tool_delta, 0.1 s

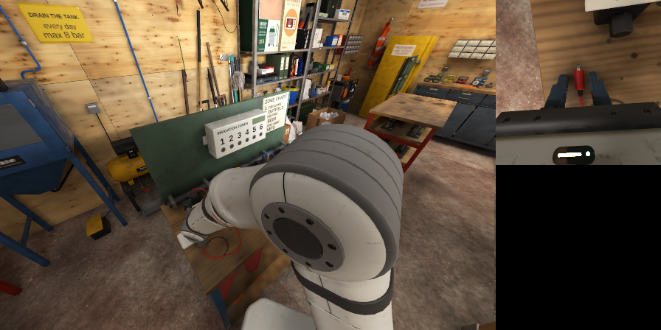R -188 587 320, -26 91 33, 79 0 62, 32. Base. Head 18 38. Camera 1482, 0 61 79, 100 0 0

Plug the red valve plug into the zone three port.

R499500501500500500468 B500500500
